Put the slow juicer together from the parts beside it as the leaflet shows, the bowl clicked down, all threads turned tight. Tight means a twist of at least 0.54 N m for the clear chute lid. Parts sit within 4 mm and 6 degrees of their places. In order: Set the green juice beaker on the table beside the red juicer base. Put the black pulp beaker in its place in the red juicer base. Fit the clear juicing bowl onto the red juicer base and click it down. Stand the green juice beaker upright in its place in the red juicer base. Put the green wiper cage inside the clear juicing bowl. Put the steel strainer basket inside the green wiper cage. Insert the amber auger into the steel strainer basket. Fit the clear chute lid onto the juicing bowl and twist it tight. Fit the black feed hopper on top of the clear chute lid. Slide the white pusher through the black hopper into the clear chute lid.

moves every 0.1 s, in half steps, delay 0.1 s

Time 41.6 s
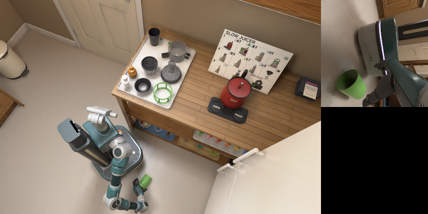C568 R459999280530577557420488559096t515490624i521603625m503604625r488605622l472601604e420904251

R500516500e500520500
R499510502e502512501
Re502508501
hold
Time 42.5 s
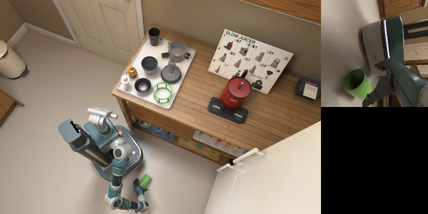C568 R459999280530577557420488559096t515488623i521605625m504606625r488607622l472601604e423913254

R506550502
R505544503
R503536507
R503532507
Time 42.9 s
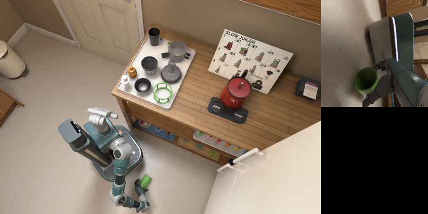C568 R460999281530577557420487559096t515488623i521605624m504606625r488607622l472601604e427920257

R503530507
R503528507
R501518506
hold
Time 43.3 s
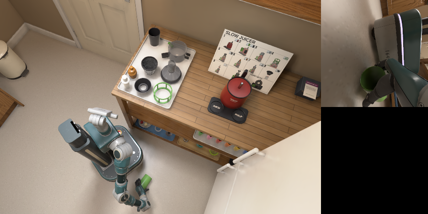C568 R461999282530577557420487559096t515488623i521605624m504606625r488607622l472601604e431925261

hold
hold
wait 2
R501500498
hold
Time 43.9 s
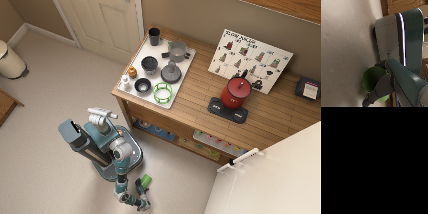C568 R461999282529577556420488559096t515488623i521605624m504606625r488607622l472601604e431926262

hold
hold
Rt500509502i500495501m500495500r500494500l500494503
Rt500515502i500489501m500489500r500489500l500489505
Rt500507502i500497501m500488500r500489500l500489504
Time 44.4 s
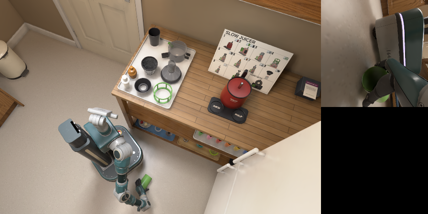C568 R461999282529577556420488559096t515489623i521604625m504605625r488605622l472599605e431926262

Rt501501502i499501500m500488500r500489500l500496502
Rt500505503i499495502m500499500r500498500l500505498
Rt499518504i499485503m499500500r500502500
Rt499530503i500481503m500499500r500502500
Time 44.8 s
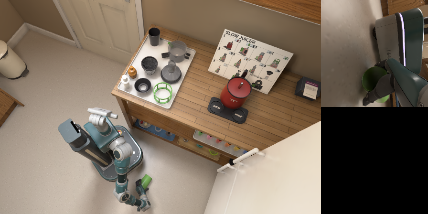C568 R461999282529577556420488559090t515493625i521602626m504595626r488593622l472593608e431926262

Rt501531502i500483502m500494500
Ri500483502m500492500r500499500
Rt501522501i499482502m500490500r500498500
hold
Rm500490500
Ri500485502r500495500
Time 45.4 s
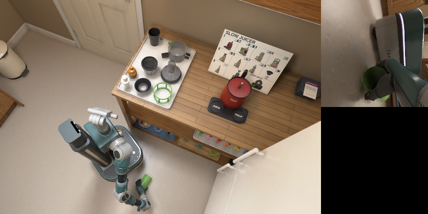C568 R461999282529577556420487559078t514502626i521596626m504595626r488594622l472595607e432926262

R500498500
R500492500
R500486500r500499500e500488500
R500478500e502480504
R498472499e504474505
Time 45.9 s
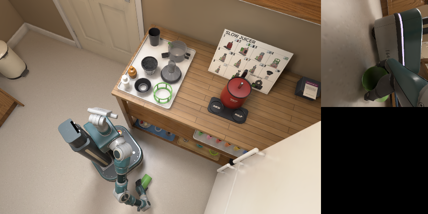C568 R461999282529577556420488559078t515502626i521596626m504594626r488593621l472595607e431923262

R497466501e503468502
R499460502e502462501
R500452500t499522501r500498501e498456499
R500448500e496452495
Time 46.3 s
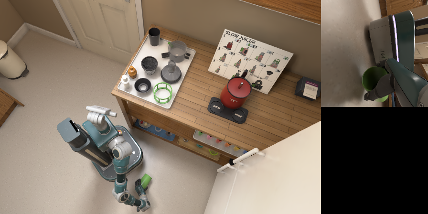C568 R461999282529577556420488559078t515502626i521596626m504594626r488593621l472595607e431918262

R500448500r500497500e496452495
R500454500e500458500
R500456500e502458501
R499456502e502458501
